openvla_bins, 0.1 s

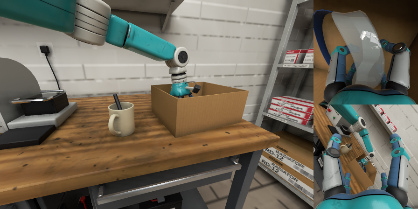R 200 -144 28, -71 -17 69, 70 -29 65, 126, tips 0 -73 123, 72 0 123, 0 72 123, -72 0 123. L 110 29 509, 17 93 32, -27 36 -89, 69, tips 0 47 123, 26 0 121, 0 -36 122, -46 0 123. Camera 228, 0 -94 -33

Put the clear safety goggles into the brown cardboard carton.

128 128 128 128 128 128 255 128 128 128 128 128 128 128 128 128 128 128 128 128 128 128 128 128 128 179 128 134 128 140 128 128 128 119 128 122 128 128
